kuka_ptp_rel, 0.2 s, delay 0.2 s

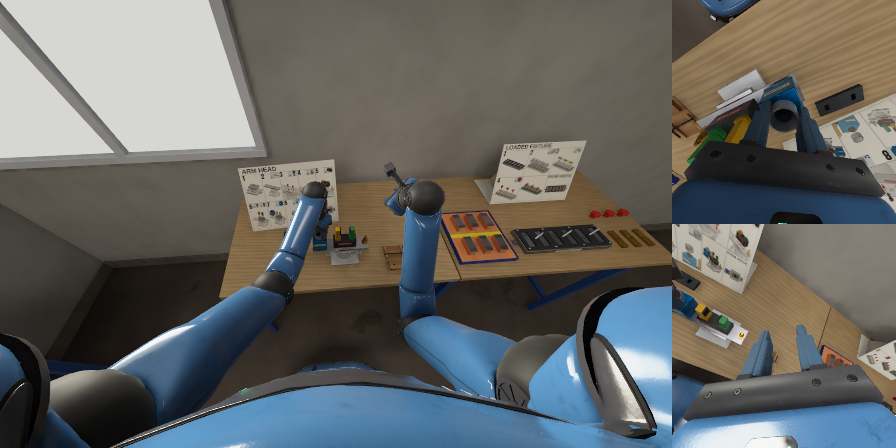R joints 0 16 131 0 -102 135, 579 -217 388, 71 -1 -71, 49 -71 50, 35. L joints -20 36 65 0 -101 -17, 605 28 167, -1 1 -100, 59 80 0, 37. Torso joints 836. Base. Camera 104 -5 893, 60 -4 -80, -7 -100 0

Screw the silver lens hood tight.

L: PTP_REL {A1 -0.08, A2 -0.05, A3 0.08, A4 -0.10, A5 0.16, A6 -24.07}
L: GRIP(22.6)
